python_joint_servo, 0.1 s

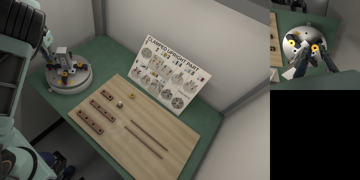R joints -14 47 48 89 -39 61 -131, 414 390 159, 0 0 -100, -40 92 0, 29. Torso joints 441. Base. Camera 203 -291 821, 48 27 -83, 64 -76 12
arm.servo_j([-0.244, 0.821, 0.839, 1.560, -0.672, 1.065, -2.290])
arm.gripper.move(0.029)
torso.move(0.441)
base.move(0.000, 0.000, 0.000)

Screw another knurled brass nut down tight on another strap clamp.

arm.servo_j([-0.248, 0.828, 0.835, 1.556, -0.676, 1.062, -2.289])
arm.gripper.move(0.000)
